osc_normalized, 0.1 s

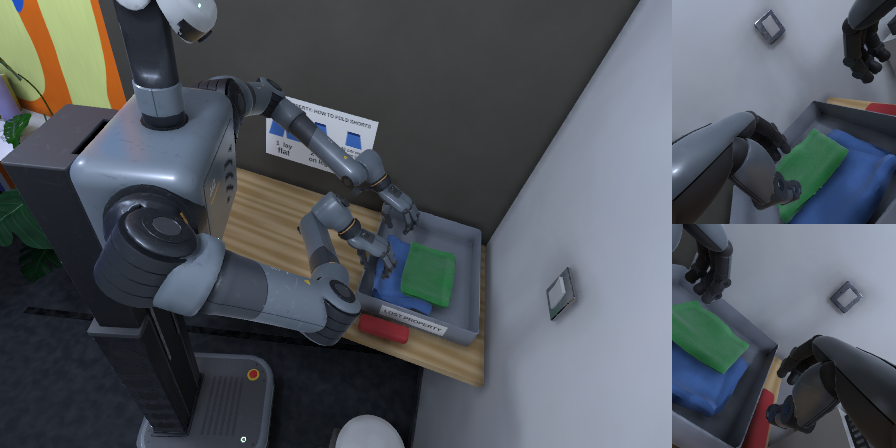R 500 118 198, 24 -13 -96, 91 -31 27, 38, tips 17 19 124, 26 74 125, 6 74 124, -15 74 121. L 586 283 202, 26 -10 -96, -80 53 -27, 38, tips 17 -20 123, 26 -74 125, 6 -74 125, -15 -74 121. Base. Camera 273 -520 954, 11 72 -69, 99 -1 14

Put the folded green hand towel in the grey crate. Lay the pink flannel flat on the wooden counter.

[0.001, -0.003, -0.002, 0.000, 0.000, 0.000, 0.21, 0.000, 0.000, 0.000, 0.000, 0.000, 0.000, 0.000, 0.000, 0.000, 0.000, 0.000, 0.000, 0.000, 0.000, 0.000, 0.000, 0.000, 0.000, 0.21, 0.000, 0.000, 0.000, 0.000, 0.000, 0.000, 0.000, 0.000, 0.000, 0.000, 0.000, 0.000, -0.185, 0.002, -0.039]
